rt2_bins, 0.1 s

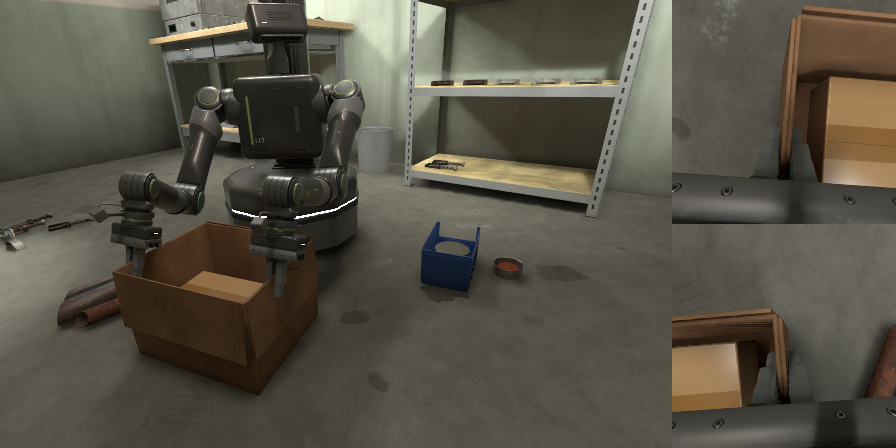R 662 -250 196, 32 -12 -94, -32 -95 1, 8. L 720 98 197, 33 -11 -94, -32 -95 0, 8. Camera 1341 294 616, -91 -9 -39, -8 100 -4

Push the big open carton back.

0 120 134 128 129 128 122 255 128 132 128 129 128 122 255
